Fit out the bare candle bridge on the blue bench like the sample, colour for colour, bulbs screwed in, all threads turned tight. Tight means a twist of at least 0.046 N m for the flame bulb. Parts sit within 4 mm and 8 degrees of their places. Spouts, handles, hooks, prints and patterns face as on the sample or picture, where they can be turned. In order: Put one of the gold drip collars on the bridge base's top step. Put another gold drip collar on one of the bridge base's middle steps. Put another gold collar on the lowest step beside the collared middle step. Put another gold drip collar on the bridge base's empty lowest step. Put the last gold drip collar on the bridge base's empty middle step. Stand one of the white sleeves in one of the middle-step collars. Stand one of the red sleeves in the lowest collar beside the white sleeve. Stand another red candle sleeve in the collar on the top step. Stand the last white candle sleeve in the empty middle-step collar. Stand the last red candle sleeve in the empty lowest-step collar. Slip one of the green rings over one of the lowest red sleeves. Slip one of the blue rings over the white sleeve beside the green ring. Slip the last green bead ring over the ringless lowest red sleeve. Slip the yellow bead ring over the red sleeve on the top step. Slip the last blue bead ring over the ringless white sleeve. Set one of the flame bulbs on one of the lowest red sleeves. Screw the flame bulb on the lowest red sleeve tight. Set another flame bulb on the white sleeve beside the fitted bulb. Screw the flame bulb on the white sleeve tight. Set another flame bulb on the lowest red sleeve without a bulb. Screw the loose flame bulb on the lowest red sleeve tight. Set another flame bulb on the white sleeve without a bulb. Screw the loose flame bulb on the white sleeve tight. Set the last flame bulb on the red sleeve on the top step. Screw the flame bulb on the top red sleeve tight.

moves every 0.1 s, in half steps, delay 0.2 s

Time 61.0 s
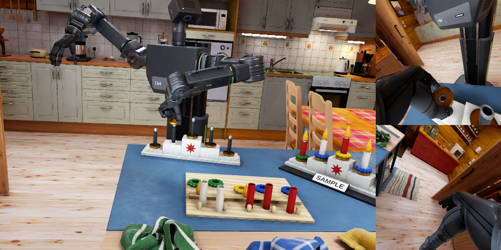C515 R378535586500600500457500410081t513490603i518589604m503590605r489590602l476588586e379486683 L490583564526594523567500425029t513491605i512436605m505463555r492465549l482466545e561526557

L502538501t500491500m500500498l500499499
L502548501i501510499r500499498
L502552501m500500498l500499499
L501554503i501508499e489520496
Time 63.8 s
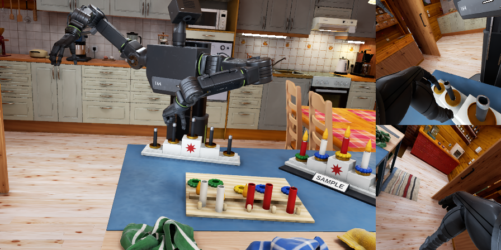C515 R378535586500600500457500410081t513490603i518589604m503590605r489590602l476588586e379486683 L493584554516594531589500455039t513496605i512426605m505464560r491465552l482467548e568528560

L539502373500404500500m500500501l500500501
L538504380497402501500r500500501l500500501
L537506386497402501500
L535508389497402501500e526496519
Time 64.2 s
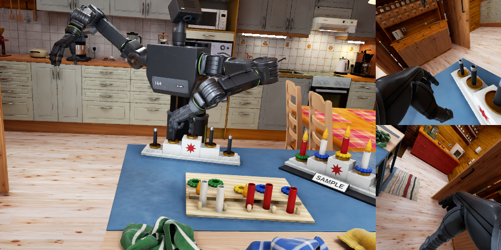C515 R378535586500600500457500410081t513490603i518589604m503590605r489590602l476588586e379486683 L498584534499594535600500502038t512496605i512426605m505464562r491466554l482467549e575528564

L534510391498402499500r500501501e515492510
L532510392498402499500e504482505
L533510390498400499500e499482502
L534510388497400501500e491488495
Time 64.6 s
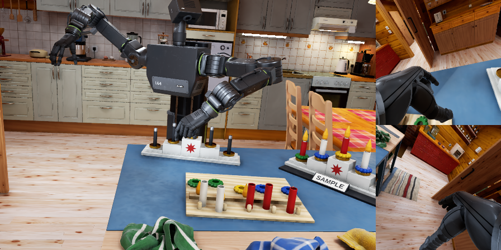C515 R378535586500600500457500410081t513490603i518589604m503590605r489590602l476588586e379486683 L503585514480594529582499558038t512496605i512426605m505464562r491466555l482467550e580527567

L535510382497402501500e478494486
L534512375497404501500e463502475
L533514368497408501500e446506466
L534516366496414500500e429502459
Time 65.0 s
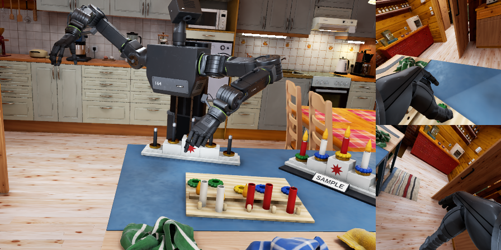C515 R378535586500600500457500410081t513490603i518589604m503590605r489590602l476588586e379486683 L508587498470594517547499588038t512496605i512426605m505464562r491466555l482467550e579526566

L533516372496426498500
L530514382496438498500
L524512397496450498500
L521514416496460498500
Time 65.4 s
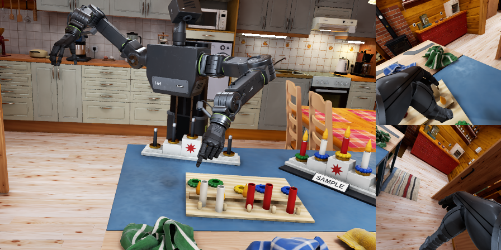C515 R378535586500600500457500410081t513490603i518589604m503590605r489590602l476588586e379486683 L513589477465594503505499600038t512496605i512426605m505464562r491466555l482467550e570526561

L514514437498470499500
L511512456498478499500
L504510475
hold
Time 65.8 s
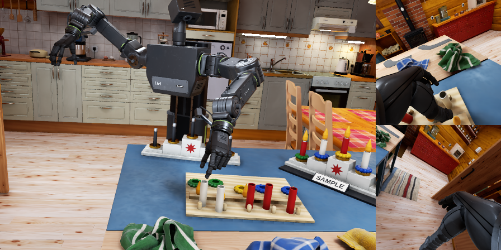C515 R378535586500600500457500410081t513490603i518589604m503590605r489590602l476588586e379486683 L516591463465594495484499599038t512496605i512426605m505464562r491466555l482467550e558530556

hold
hold
L501498503
hold
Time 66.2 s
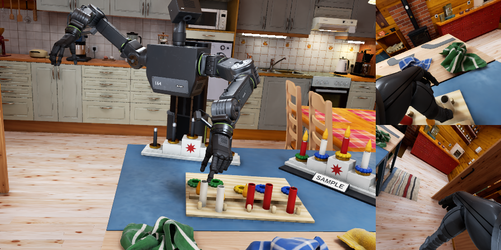C515 R378535586500600500457500410081t513490603i518589604m503590605r489590602l476588586e379486683 L517592461466594493480500598038t512496605i512426605m505464562r491466555l482467550e554532555

L501502503t500498500i500502500
L501516503t500493500i500508500
L499532502t500489500i500511500
L499540502499500497500t500499500i500501500
L499538502t500494500i501505500m500500499r500500499l501500499
L500528504t500501500m500499500r501500500l501500500
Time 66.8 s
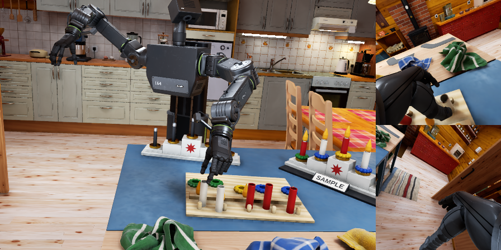C515 R378535586500600500457500410081t513490603i518589604m503590605r489590602l476588586e379486683 L517595460466594493480500598027t512488605i512434605m505464562r491466555l482467550e553534554

L500514504t500497500
L500504504500500500500i500501500m500500501r500500501
Lt500495499i500505499m500501500r499500500
L501498503t500498500i500501500
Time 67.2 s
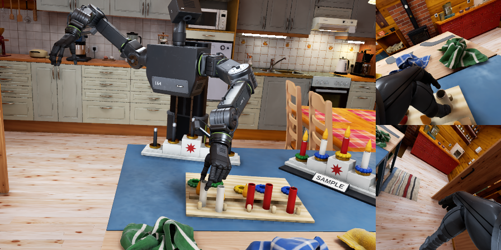C515 R378535586500600500457500410081t513490603i518589604m503590605r489590602l476588586e379486683 L517600460467594493480500598025t512487605i513437605m505463562r492466555l482467550e552536554

Lt500497500i500503500
Lt500499500i500498500
Lt500498500i500502500m500499500
Lt500493500i500508500
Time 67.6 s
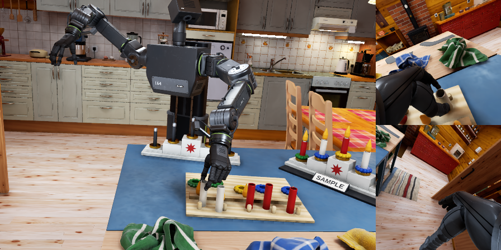C515 R378535586500600500457500410081t513490603i518589604m503590605r489590602l476588586e379486683 L517600460467594493480500598020t513484605i513439605m505464562r491466555l482467550e552536554

Lt500488500i500511500
Lt500488500i500511500
Lt500496499i500504499
Lt500494498i501507497m500500498r500500498l500500498
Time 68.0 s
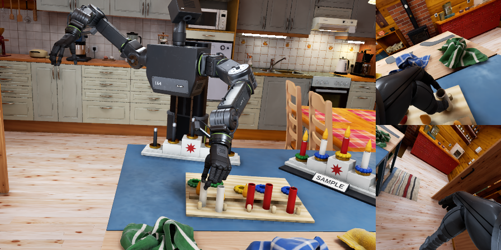C515 R378535586500600500457500410081t513490603i518589604m503590605r489590602l476588586e379486683 L517600460467594493480500598009t513476605i513446606m505463562r491466555l482467550e552536554

Lt501490496i502512495m500500497
Li502511496r500500497l501500498
L500494504t501488497m500500497l501500498
L500482504t501488497r500500498
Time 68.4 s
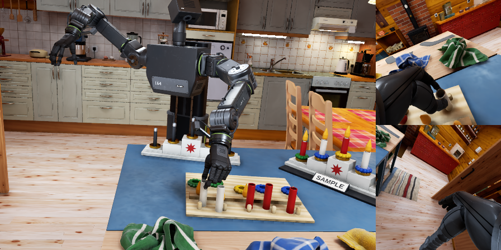C515 R378535586500600500457500410081t513490603i518589604m503590605r489590602l476588586e379486683 L517600460467594493480500598008t513476604i513448605m505463560r491467554l482467549e552536554

L501462503m500500497r500500498l500500498
L501436503500506500500r500500498l500500498
L498414508500512500500e519460506
L493406533500522500500m500500498r500500498l500499498e546444516
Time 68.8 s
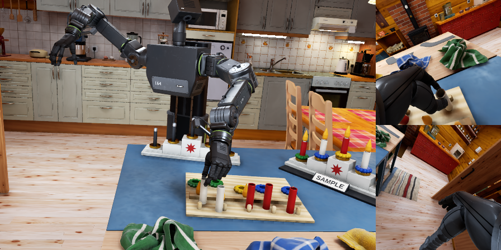C515 R378535586500600500457500410081t513490603i518589604m503590605r489590602l476588586e379486683 L517597460467594493480500598008t513476604i513448605m505463557r491467551l482467546e552535554

L485408565500528500500
L478424599500536500500
L471442623499542502500m500500498r500499498l500499499
L468456638502548501500
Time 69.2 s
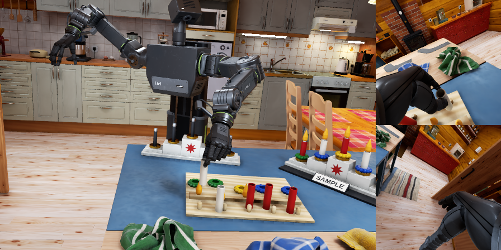C515 R378535586500600500457500410081t513490603i518589604m503590605r489590602l476588586e379486683 L515583465467594496490500600008t513476604i513448605m505463555r492467549l482466544e559527556

L465464643502554501500
L464468645502560501500
L463472646502566501500
L463472646502570501500m500499499r500499499l500499499e557504542
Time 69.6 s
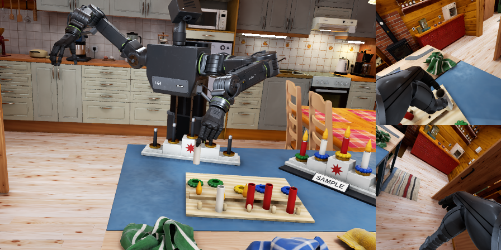C515 R378535586500600500457500410081t513490603i518589604m503590605r489590602l476588586e379486683 L510577486467594504515501599008t513476604i513448605m506463553r492466548l482466544e574522564

L463474646502572501500
L462474645502572501500
L462476645502570501500
L462476645502566501500
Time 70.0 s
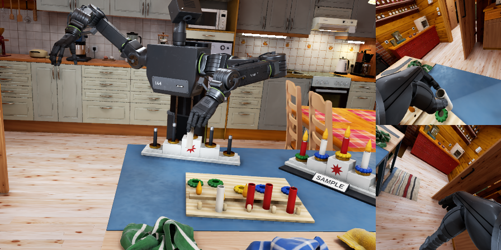C515 R378535586500600500457500410081t513490603i518589604m503590605r489590602l476588586e379486683 L505573508471594516549501587008t513476604i513448605m506462552r492465547l481465543e584523571

L463476646502562501500
L463478646502558501500
L464478645502552501500
L465482638502544501500
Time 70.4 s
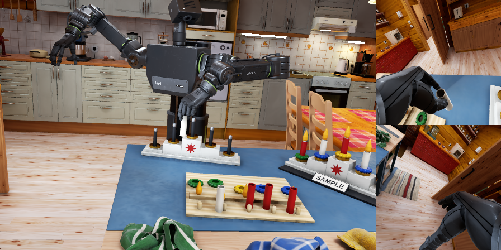C515 R378535586500600500457500410081t513490603i518589604m503590605r489590602l476588586e379486683 L499569530478594525576501565009t513476604i513448605m506462552r492465547l481465543e589525575

L469484629502538501500e503490506
L474488611502530501500e501490503
L479490593503522499500
L484494571503516499500
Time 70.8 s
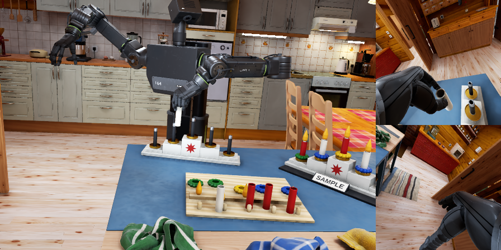C515 R378535586500600500457500410081t513490603i518589604m503590605r489590602l476588586e379486683 L494566551484594529589501546009t513476604i513448605m506462552r492465547l481465543e591525577

L488500551502512501500
L492502532
hold
hold
